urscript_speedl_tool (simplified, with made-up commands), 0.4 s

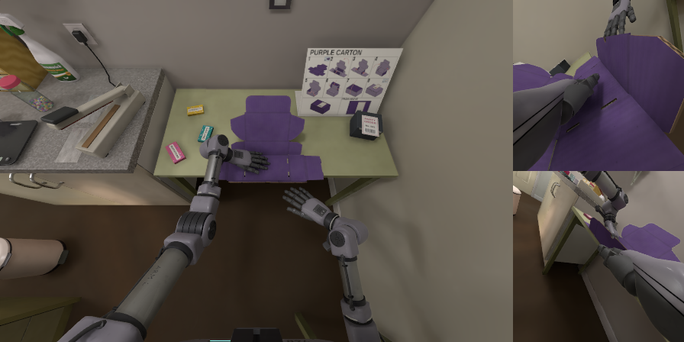R 189 741 140, -19 96 19, -69 -27 67, 30, tips 55 104 74, 30 144 96, 5 153 102, -20 144 97, -44 122 85. L -42 762 348, 20 98 -1, -98 20 -3, 29, tips 56 -104 74, 30 -142 98, 5 -154 101, -20 -144 98, -44 -123 85. Base. Head 0 66. Camera 1511, 0 91 41, 100 0 0

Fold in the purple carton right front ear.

right: speedl(in_tool([-0.149, -0.083, -0.036, 0.36, -0.01, 0.02]), a=5)
right: rq_move(177)
right: set_thumb([0.000, 0.000, 0.000])
right: set_index([0.000, 0.000, 0.000])
right: set_middle([0.000, 0.000, 0.000])
right: set_ring([0.000, 0.000, 0.000])
right: set_little([0.000, 0.000, 0.000])
left: speedl(in_tool([0.000, 0.000, 0.000, 0.00, 0.00, 0.00]), a=5)
left: rq_move(213)
left: set_thumb([0.000, 0.000, 0.000])
left: set_index([0.000, -0.004, -0.003])
left: set_middle([0.000, 0.000, 0.000])
left: set_ring([0.000, -0.001, -0.002])
left: set_little([0.000, 0.000, 0.000])
set_base([0.000, 0.000, 0.000])
set_head([0.00, 0.00])
